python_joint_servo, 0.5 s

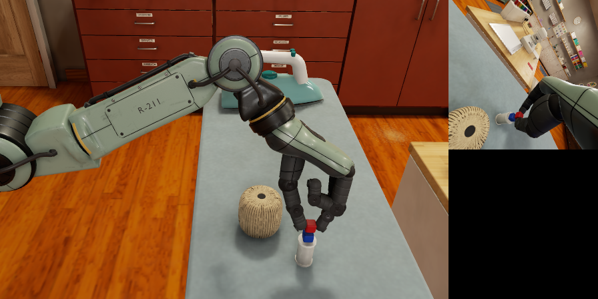R joints 37 12 103 -22 -80 0, 475 -403 953, -25 -23 -94, 67 -74 0, 3, tips 20 40 149, 21 72 151, 8 53 81, -14 50 73. Torso joints 739. Camera 77 -612 1389, 58 57 -58, 71 -70 1
arm.servo_j([0.652, 0.215, 1.796, -0.392, -1.400, 0.007])
arm.gripper.move(0.003)
arm.move_thumb(0.020, 0.040, 0.149)
arm.move_index(0.021, 0.072, 0.151)
arm.move_middle(0.008, 0.053, 0.081)
arm.move_ring(-0.014, 0.050, 0.073)
torso.move(0.739)

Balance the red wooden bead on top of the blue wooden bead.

arm.servo_j([0.651, 0.207, 1.785, -0.394, -1.383, 0.015])
arm.gripper.move(0.000)
arm.move_thumb(0.020, 0.045, 0.148)
arm.move_index(0.022, 0.066, 0.149)
